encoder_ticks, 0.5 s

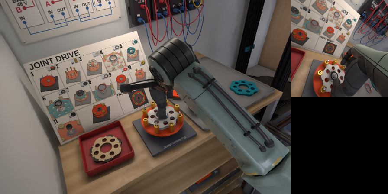R joints -15 0 122 -24 -90 33, 541 53 113, 4 -1 -100, 91 -42 4, 31, tips 21 21 132, 21 91 134, 8 52 89, -13 49 79. Torso joints 681. Base. Camera 155 265 504, 72 -31 -62, -48 -87 -11
1875,2045,3441,1775,1022,2427,31,21,21,132,21,91,134,8,52,89,-13,49,79,681,0,0,2048

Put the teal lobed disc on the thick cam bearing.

1994,2049,3473,1817,1007,2356,59,21,2,148,19,112,150,8,52,89,-13,49,80,681,0,0,2048
